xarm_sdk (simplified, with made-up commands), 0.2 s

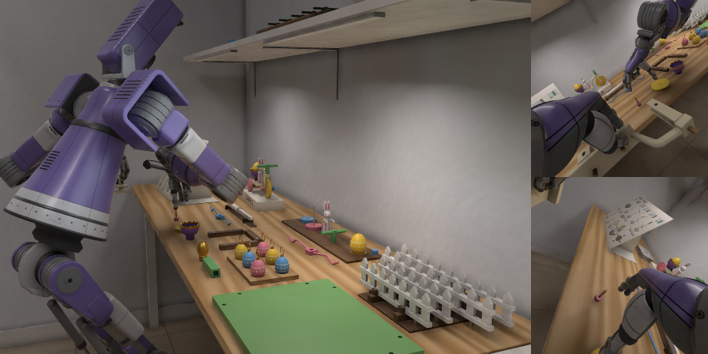R 378 121 82, 7 -4 -100, 80 60 4, 96, tips 15 -9 124, 24 103 125, 7 103 125, -10 40 66. L 278 359 149, 7 -15 -99, -78 61 -15, 2, tips 16 -39 124, 21 -58 127, 4 -54 125, -12 -52 121. Base. Camera -693 -1308 476, 72 68 -17, 69 -73 0
right.set_servo_cartesian([377.6, 121.2, 82.4, 177.9, 4.1, 126.7])
right.set_gripper_position(850)
right.move_thumb(14.7, -9.3, 123.6)
right.move_index(24.0, 102.6, 125.1)
right.move_middle(6.7, 103.3, 125.3)
right.move_ring(-10.1, 40.0, 65.8)
left.set_servo_cartesian([278.1, 358.8, 149.1, -171.4, -4.1, -128.8])
left.set_gripper_position(15)
left.move_thumb(16.5, -39.3, 123.7)
left.move_index(20.9, -57.6, 127.1)
left.move_middle(3.7, -54.4, 125.2)
left.move_ring(-12.3, -51.7, 121.2)
base.move(0.0, 0.0, 0.0)

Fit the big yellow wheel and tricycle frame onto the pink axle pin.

right.set_servo_cartesian([364.1, 85.0, 82.7, 178.8, 2.3, 118.6])
right.move_thumb(14.8, -11.4, 123.0)
right.move_index(24.0, 104.6, 124.2)
right.move_middle(6.7, 105.0, 124.9)
right.move_ring(-10.1, 40.0, 65.4)
left.set_servo_cartesian([278.3, 358.7, 149.3, -171.4, -4.1, -128.8])
left.set_gripper_position(0)
left.move_thumb(15.3, -64.4, 112.0)
left.move_index(20.2, -43.8, 122.4)
left.move_middle(4.9, -47.7, 121.4)
left.move_ring(-12.0, -48.8, 120.4)
base.move(0.1, 0.2, 0.0)
